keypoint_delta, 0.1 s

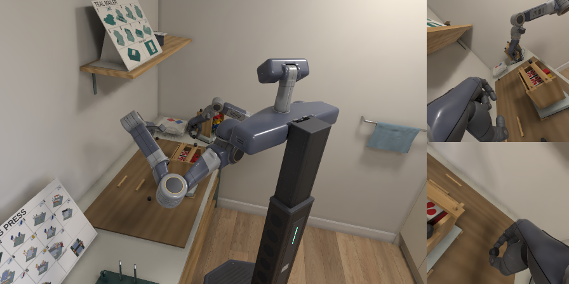R -35 820 1553, -1 100 1, -98 -1 20, 6, tips 15 31 124, 16 59 125, 7 45 63, -11 43 56, -22 41 51. L -215 668 1169, 3 97 26, -10 26 -96, 19, tips 16 -23 107, 17 -71 107, 6 -43 74, -10 -40 66, -21 -39 60. Base. Camera 1024, 5 48 88, 100 -9 0

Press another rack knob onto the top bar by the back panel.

R483472457493500502504499500t502520493i503482493m500500500r500500500l500500500 L500500500500501496501499504t500500500i500499501m500500500r500500500l500500500 B500500500
